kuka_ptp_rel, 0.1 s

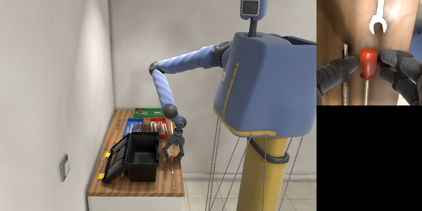R joints 65 47 -119 132 -62 -54 -5, 386 -226 26, 17 -2 -99, -98 12 -17, 33, tips 0 -29 177, 15 27 178, -15 27 178. Torso joints 903. Base. Camera 718 1294 1061, -14 -91 -39, -99 15 1

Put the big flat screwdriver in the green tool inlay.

GRIP(22.9)
SET_index({index_x 0.0, index_y -0.9, index_z -0.3})
